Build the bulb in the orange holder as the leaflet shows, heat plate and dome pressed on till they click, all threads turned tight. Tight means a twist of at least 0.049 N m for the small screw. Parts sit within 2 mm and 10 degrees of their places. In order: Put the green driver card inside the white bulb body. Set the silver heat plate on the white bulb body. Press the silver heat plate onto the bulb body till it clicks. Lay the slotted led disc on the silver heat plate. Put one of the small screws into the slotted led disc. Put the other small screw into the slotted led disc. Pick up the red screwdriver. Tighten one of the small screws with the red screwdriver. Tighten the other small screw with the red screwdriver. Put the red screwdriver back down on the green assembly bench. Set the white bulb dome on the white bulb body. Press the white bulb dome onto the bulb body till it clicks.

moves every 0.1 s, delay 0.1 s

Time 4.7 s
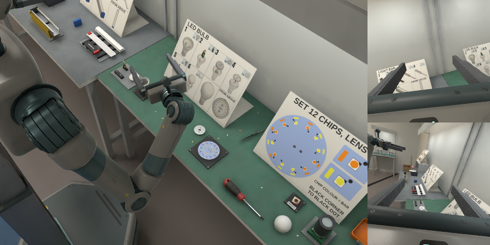C552 R465724493458507591591495542128e453783393 L353713593585507552552505415128e309780515

B501528511
B500515506
hold
hold
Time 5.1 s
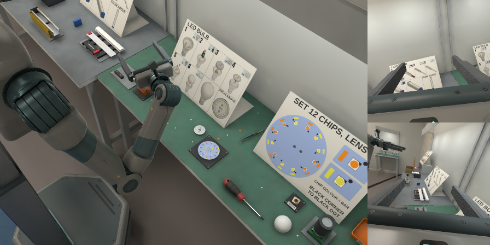C552 R454724507455507589589495545128e446783406 L338713603583507555555505417128e297780524

hold
hold
hold
hold
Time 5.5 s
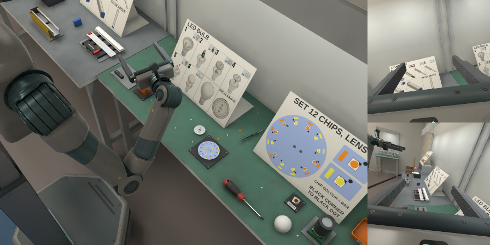C552 R455724506455507589589495545128e446783406 L339713602583507555555505417128e298780523

hold
hold
R506506496497501500472 L509506496498500503472
R512515495493503500500 L518515495495500507500
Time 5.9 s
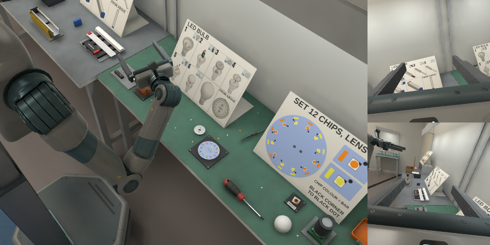C552 R455724506455507589589495545128e446783406 L339713602583507555555505417128e297780523

R522527492487505500500 L529527495491500511500
R530537489482506501500 L537535498487501514500
R537545486478508501500e522490478 L541539502485502516500
R540549485476509501500e523489479 L543540506484503517500
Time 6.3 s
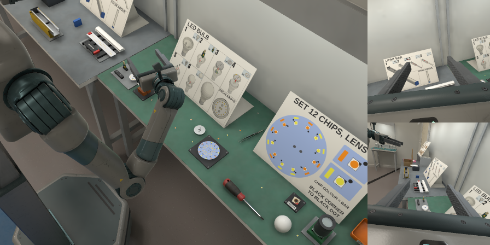C552 R461732504459519589591501541100e450781401 L348721602582521554555503416100e297780523

R541551484475510500500e523488480 L545541504484502518500
R542551483475510500500e523487482 L547540499485501518500
R543551482476511499500 L550540492485500518500e498483532
R544551482477513499500 L551539486486499518500e491477537
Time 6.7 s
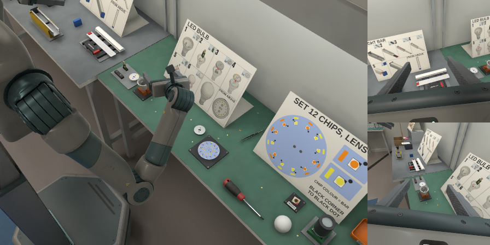C552 R475750500469544584595512529100e457777394 L363736604576547545552498415100e296776533

R543551482477514498500 L550539480487498519500e483469543
R543550482478516497500 L548539475488497519500e486463550
R543550482478516497500 L545539470488496518500e495460553
R543550481479517496500 L542540466489496518500e514466550
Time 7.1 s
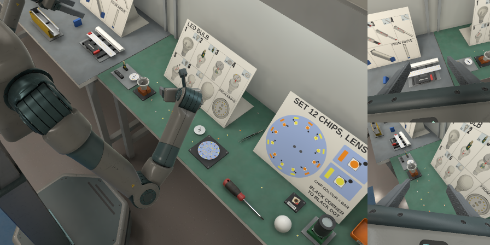C552 R491768494482566573598516510100e463774390 L382749598562569537555496417100e292767546

R542551481479517496500 L541540466489496518500e531472546
R540552482480518495500 L542541468488496518500e544475544
R535550483481517495500 L543541473487497518500e552474541
R529547486484516494500 L544540478486497519500e559474538
